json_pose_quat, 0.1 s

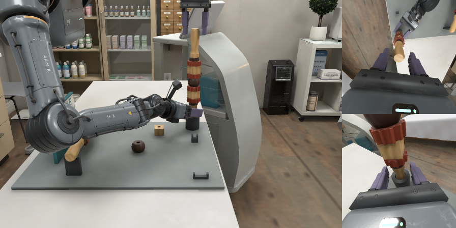R 474 32 81, 68 67 -31, 70 -71 0, 58. L 476 34 364, 0 0 -100, -96 29 0, 54. Camera 384 -1022 476, 1 93 -36, 100 -1 0
{"right": {"position": [0.474, 0.032, 0.081], "rotation": [0.222, -0.749, -0.305, -0.545], "gripper": 0.058}, "left": {"position": [0.476, 0.034, 0.364], "rotation": [0.000, 0.598, -0.802, 0.001], "gripper": 0.054}}

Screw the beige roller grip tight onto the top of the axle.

{"right": {"position": [0.455, 0.015, 0.084]}, "left": {"position": [0.476, 0.034, 0.402]}}
